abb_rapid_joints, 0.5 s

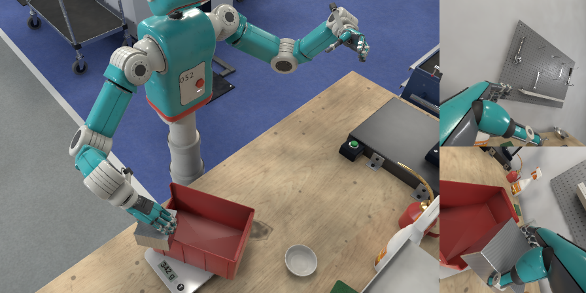R joints 17 52 16 94 73 -88 -40, 334 -323 208, 6 -5 -100, 79 61 2, 63, tips 9 -2 82, 14 79 76, 3 79 78, -8 79 75, -18 73 65. L joints 47 37 13 93 95 -67 37, 392 199 452, 16 -98 -11, -93 -12 -35, 63, tips 10 8 81, 14 -69 82, 3 -70 83, -8 -70 80, -19 -69 68. Torso joints 526. Camera 725 -478 934, -48 43 -76, 66 75 0
T_ROB_R: MoveAbsJ [16.9,52.2,15.6,93.9,72.8,-88.3,-40.5], vmax, fine, tool0;
T_ROB_R: g_MoveTo 63.4;
T_ROB_R: Set_thumb [9.3,-2.1,82.1];
T_ROB_R: Set_index [14.4,79.2,75.5];
T_ROB_R: Set_middle [3.2,78.6,77.5];
T_ROB_R: Set_ring [-8.1,78.9,75.0];
T_ROB_R: Set_little [-18.3,72.5,65.0];
T_ROB_L: MoveAbsJ [47.3,37.1,12.8,92.9,95.5,-67.4,36.5], vmax, fine, tool0;
T_ROB_L: g_MoveTo 63.4;
T_ROB_L: Set_thumb [9.9,7.6,81.3];
T_ROB_L: Set_index [13.9,-69.4,82.1];
T_ROB_L: Set_middle [2.6,-69.7,82.7];
T_ROB_L: Set_ring [-8.3,-70.2,80.2];
T_ROB_L: Set_little [-18.6,-68.6,67.6];
Set_torso [526.0];

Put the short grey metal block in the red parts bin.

T_ROB_R: MoveAbsJ [34.3,43.3,-5.1,91.3,72.2,-90.4,-45.0], vmax, fine, tool0;
T_ROB_R: g_MoveTo 56.3;
T_ROB_R: Set_thumb [11.3,43.9,72.1];
T_ROB_R: Set_index [13.9,57.2,81.5];
T_ROB_R: Set_middle [3.6,63.1,79.7];
T_ROB_R: Set_ring [-7.8,69.6,78.2];
T_ROB_R: Set_little [-18.8,73.3,64.2];
T_ROB_L: MoveAbsJ [47.1,37.1,12.9,93.2,95.5,-67.4,36.7], vmax, fine, tool0;
